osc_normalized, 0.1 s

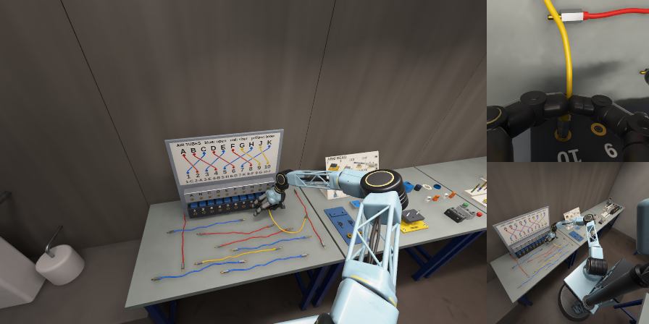R 798 -87 65, 8 26 -96, -10 96 25, 0, tips 0 -10 158, 30 95 176, 0 8 160, -30 94 176. Base. Head -9 36. Camera 25 190 1004, 80 -12 -58, -15 -99 0

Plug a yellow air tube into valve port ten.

[0.015, 0.004, -0.002, 0.000, 0.000, 0.000, 1.00, 0.000, 0.006, 0.006, 0.000, 0.000, 0.000, 0.000, 0.000, 0.000, 0.000, 0.000, 0.000, 0.000, 0.000, 0.000, 0.000, 0.000]
